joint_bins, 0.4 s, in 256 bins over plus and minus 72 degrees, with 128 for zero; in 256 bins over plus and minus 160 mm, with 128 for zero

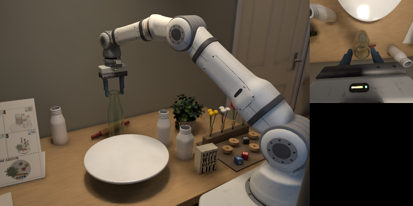R joints -15 48 55 0 77 16, 731 176 245, 0 0 -100, 3 100 0, 57. Torso joints 561. Base. Camera -210 559 591, 79 -49 -37, -53 -85 0

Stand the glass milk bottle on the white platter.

128 128 128 128 128 128 83 128 128 128 128
